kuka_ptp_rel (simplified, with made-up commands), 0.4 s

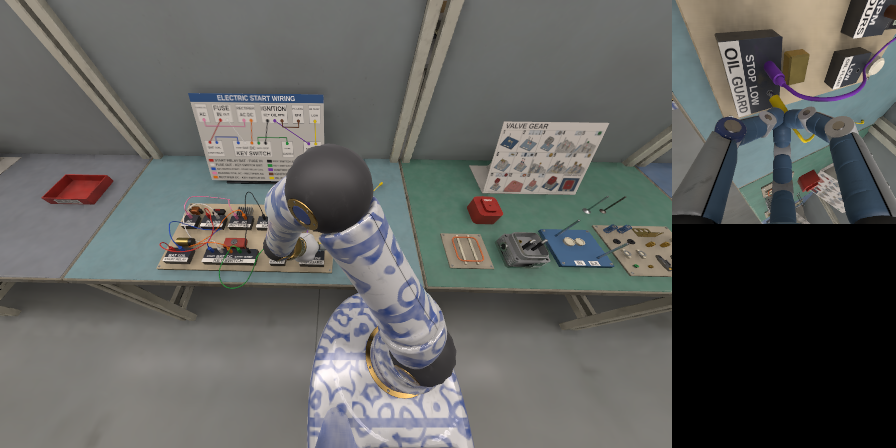R joints -51 30 2 127 -63 36 140, 387 221 87, 44 -26 -86, 73 -45 51, 0, tips 0 -8 147, 7 4 144, -8 2 144. Torso joints 577. Base. Head 0 55. Camera 12 151 770, 57 0 -82, 0 -100 0

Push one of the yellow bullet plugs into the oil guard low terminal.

PTP_REL {A1 -0.08, A2 0.89, A3 -1.09, A4 0.61, A5 -2.00, A6 -1.40, A7 1.71}
GRIP(0.0)
